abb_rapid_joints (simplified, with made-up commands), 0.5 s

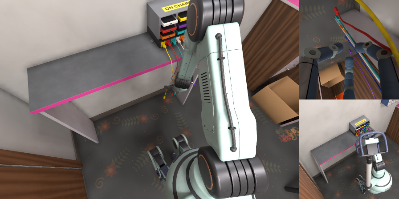R joints 19 43 123 24 -23 4, 410 -214 634, 34 -34 -88, 62 -62 48, 26, tips 0 -21 147, 18 10 147, -18 10 147. Torso joints 158. Base. Head -25 62. Camera 40 183 1389, 43 -20 -88, -42 -91 0
MoveAbsJ [18.6,42.6,122.5,23.9,-23.2,3.5], v10, fine, tool0;
g_MoveTo 25.9;
Set_thumb [0.0,-21.2,147.0];
Set_index [18.2,10.4,146.7];
Set_middle [-17.9,10.4,146.9];
Set_torso [157.7];
Set_base [0.0,0.0,0.0];
Set_head [-25.0,61.9];

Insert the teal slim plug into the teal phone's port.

MoveAbsJ [17.3,47.8,118.4,25.1,-24.2,3.7], v80, fine, tool0;
g_MoveTo 25.6;
Set_index [18.2,10.3,146.7];
Set_middle [-18.0,10.4,146.9];
Set_base [0.1,0.0,0.0];
Set_head [-24.9,61.8];
